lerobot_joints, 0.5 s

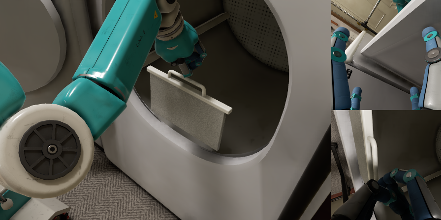R joints 10 41 10 112 31 -85 65, 473 -487 580, 46 -14 -88, 47 -80 37, 0, tips 0 23 85, 4 0 116, 0 8 118, -4 0 116. L joints 42 24 0 112 -65 86 -138, 393 92 873, -30 -95 -7, -94 31 -13, 126, tips 0 73 123, 73 0 123, 0 -73 123, -73 0 123. Torso joints 198. Camera -7 -708 927, 64 37 -67, 51 -86 1
{"right_j1.pos": 10.3, "right_j2.pos": 41.4, "right_j3.pos": 9.7, "right_j4.pos": 111.8, "right_j5.pos": 31.3, "right_j6.pos": -85.2, "right_j7.pos": 65.0, "right_grip.pos": 0, "right_thumb_x.pos": 0.0, "right_thumb_y.pos": 23.3, "right_thumb_z.pos": 85.0, "right_index_x.pos": 4.2, "right_index_y.pos": 0.0, "right_index_z.pos": 116.1, "right_middle_x.pos": 0.0, "right_middle_y.pos": 7.7, "right_middle_z.pos": 117.7, "right_ring_x.pos": -4.2, "right_ring_y.pos": 0.0, "right_ring_z.pos": 116.1, "left_j1.pos": 42.5, "left_j2.pos": 23.8, "left_j3.pos": -0.1, "left_j4.pos": 112.4, "left_j5.pos": -65.1, "left_j6.pos": 86.2, "left_j7.pos": -138.4, "left_grip.pos": 100, "left_thumb_x.pos": 0.0, "left_thumb_y.pos": 72.7, "left_thumb_z.pos": 123.1, "left_index_x.pos": 72.8, "left_index_y.pos": 0.0, "left_index_z.pos": 123.1, "left_middle_x.pos": 0.0, "left_middle_y.pos": -72.8, "left_middle_z.pos": 123.1, "left_ring_x.pos": -72.8, "left_ring_y.pos": 0.0, "left_ring_z.pos": 123.1, "t1.pos": 198.1}

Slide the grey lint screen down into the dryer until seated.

{"right_j1.pos": 8.8, "right_j2.pos": 39.2, "right_j3.pos": 7.7, "right_j4.pos": 108.2, "right_j5.pos": 29.1, "right_j6.pos": -80.6, "right_j7.pos": 63.7, "right_grip.pos": 0, "right_thumb_x.pos": 0.0, "right_thumb_y.pos": 23.5, "right_thumb_z.pos": 85.1, "right_index_x.pos": -10.8, "right_index_y.pos": 0.0, "right_index_z.pos": 105.0, "right_middle_x.pos": 0.0, "right_middle_y.pos": -8.1, "right_middle_z.pos": 106.4, "right_ring_x.pos": 10.8, "right_ring_y.pos": 0.0, "right_ring_z.pos": 105.0, "left_j1.pos": 42.6, "left_j2.pos": 23.8, "left_j3.pos": -0.2, "left_j4.pos": 112.2, "left_j5.pos": -65.2, "left_j6.pos": 86.2, "left_j7.pos": -138.4, "left_grip.pos": 100, "left_thumb_x.pos": 0.0, "left_thumb_y.pos": 72.7, "left_thumb_z.pos": 123.1, "left_index_x.pos": 72.8, "left_index_y.pos": 0.0, "left_index_z.pos": 123.1, "left_middle_x.pos": 0.0, "left_middle_y.pos": -72.8, "left_middle_z.pos": 123.1, "left_ring_x.pos": -72.8, "left_ring_y.pos": 0.0, "left_ring_z.pos": 123.1, "t1.pos": 198.1}
